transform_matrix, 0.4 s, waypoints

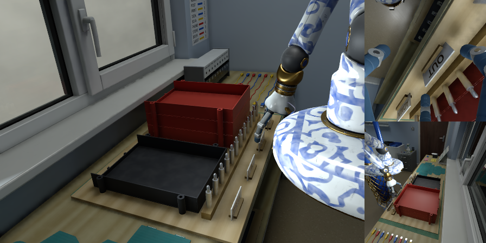R 274 -223 60, 21 0 -98, 98 0 21, 113, tips 0 -65 147, 56 32 147, -56 33 147. Base. Camera 152 642 519, 41 -81 -42, -90 -42 -8
matrix: -0.005 0.978 0.208 0.274 1.000 0.005 0.002 -0.223 0.001 0.208 -0.978 0.060; gripper: 0.113; thumb: 0.000 -0.065 0.147; index: 0.056 0.032 0.147; middle: -0.056 0.033 0.147
base: 0.000 0.000 0.000

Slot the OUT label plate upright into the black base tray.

matrix: -0.006 0.978 0.208 0.271 1.000 0.006 0.002 -0.222 0.000 0.208 -0.978 0.039; gripper: 0.114; index: 0.056 0.033 0.147
